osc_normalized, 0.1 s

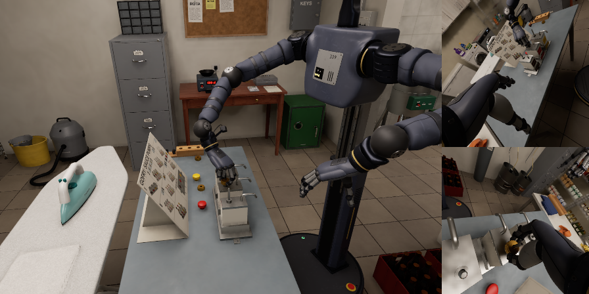R 531 -34 162, 2 2 -100, -38 93 1, 25, tips 15 26 124, 24 67 125, 6 66 125, -10 43 56, -22 41 51. L 419 381 327, 0 0 -100, -57 82 0, 96, tips 15 12 123, 21 -106 124, 4 -106 125, -13 -107 122, -28 -104 102. Base. Camera 934 839 807, -36 -81 -46, -91 41 -2

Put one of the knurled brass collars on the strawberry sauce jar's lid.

[0.000, 0.000, -0.012, 0.000, 0.000, 0.000, 0.77, 0.000, 0.000, 0.000, 0.000, 0.000, 0.000, 0.000, 0.000, 0.000, 0.000, 0.000, 0.000, 0.000, 0.000, 0.000, 0.000, 0.000, 0.000, 0.000, 0.000, 0.000, -1.00, 0.000, 0.000, 0.000, 0.000, 0.000, 0.000, 0.000, 0.000, 0.000, 0.000, 0.000, 0.000, 0.000, 0.000, 0.000, 0.000, 0.000, 0.000]
